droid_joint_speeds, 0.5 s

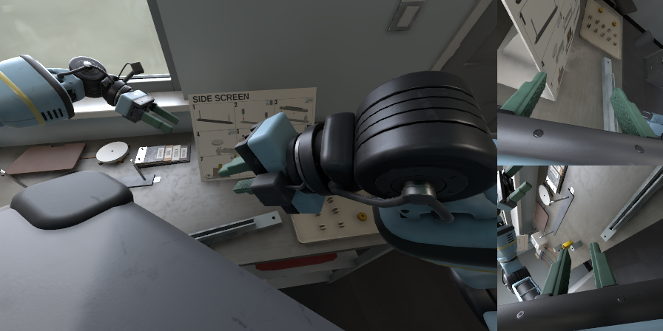R joints 91 3 -54 123 -109 85 106, 313 138 328, -1 74 -67, 0 -67 -74, 26. L joints 98 91 -79 93 -36 68 -54, 452 445 234, 30 -76 -58, -74 -56 36, 84. Torso joints 428. Base. Head 29 49. Camera 171 37 555, 58 31 -75, 48 -88 0

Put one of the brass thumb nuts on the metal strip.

[0.00, 0.00, 0.00, 0.00, 0.00, 0.00, 0.00, 0.76, 0.01, -0.20, 0.15, 0.48, -0.22, -0.40, 0.65, 0.34, 0.000, 0.000, 0.000, 0.000, 0.00, 0.00]
